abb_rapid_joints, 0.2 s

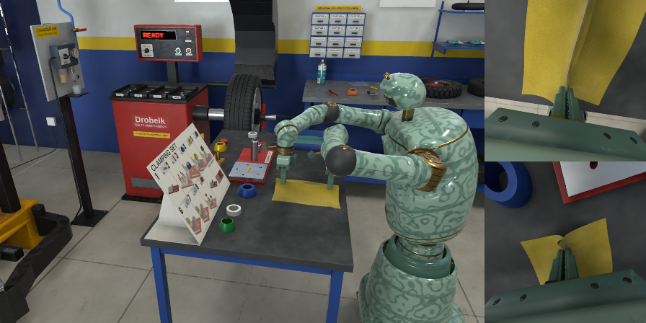R joints 120 -8 -103 55 -102 102 -147, 588 72 43, 0 1 -100, -6 -100 -1, 3. L joints 123 30 -96 127 133 -100 123, 405 84 43, 1 1 -100, -6 -100 -1, 3. Torso joints 168. Base. Camera 497 1381 723, 18 -89 -41, -98 -19 -1
T_ROB_R: MoveAbsJ [120.2,-8.1,-103.2,55.5,-102.3,101.9,-147.2], vmax, fine, tool0;
T_ROB_R: g_MoveTo 2.9;
T_ROB_L: MoveAbsJ [123.3,29.6,-96.4,126.6,132.8,-100.5,123.1], vmax, fine, tool0;
T_ROB_L: g_MoveTo 2.8;
Set_torso [168.3];
Set_base [0.0,0.0,0.0];

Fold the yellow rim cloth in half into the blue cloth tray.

T_ROB_R: MoveAbsJ [122.3,-8.1,-102.5,54.3,-101.3,103.9,-149.6], vmax, fine, tool0;
T_ROB_R: g_MoveTo 4.8;
T_ROB_L: MoveAbsJ [126.4,28.7,-95.1,124.6,138.5,-103.2,123.7], vmax, fine, tool0;
T_ROB_L: g_MoveTo 1.0;
Set_torso [170.7];
